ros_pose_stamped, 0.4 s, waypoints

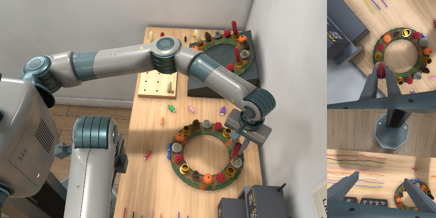R 413 -103 377, 0 0 -100, 0 100 0, 128. L 763 135 216, 0 1 -100, -88 47 1, 19. Base. Camera 578 -341 1091, -9 57 -82, 99 14 -1
right_pose: {position: {x: 0.4125, y: -0.1031, z: 0.3775}, orientation: {x: 0.000, y: -1.000, z: 0.000, w: 0.001}}
right_gripper: {position: 0.1280}
left_pose: {position: {x: 0.7633, y: 0.1346, z: 0.2165}, orientation: {x: 0.514, y: -0.858, z: -0.003, w: 0.001}}
left_gripper: {position: 0.0191}
base: {forward: 0.0000, left: 0.0000, turn_left: 0.000}

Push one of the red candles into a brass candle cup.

right_pose: {position: {x: 0.4125, y: -0.1028, z: 0.3775}, orientation: {x: 0.001, y: -1.000, z: 0.000, w: 0.001}}
left_pose: {position: {x: 0.7709, y: 0.1176, z: 0.1670}, orientation: {x: 0.508, y: -0.862, z: -0.001, w: -0.002}}
left_gripper: {position: 0.0003}
base: {forward: 0.0003, left: -0.0003, turn_left: 0.000}
